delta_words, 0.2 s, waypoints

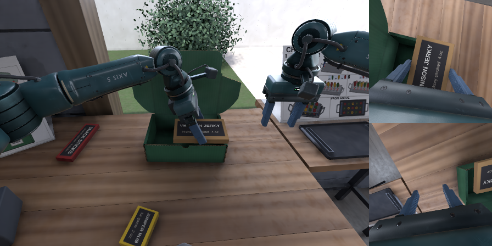R 249 286 376, 0 100 0, -100 0 4, 60. L 46 322 394, 42 91 -1, -1 0 -100, 93. Base. Camera 450, 0 61 79, 100 0 0

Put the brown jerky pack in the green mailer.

R right 0 L left 15 down 13 away 47 cw 1 tipleft 1 close 12 B500500500
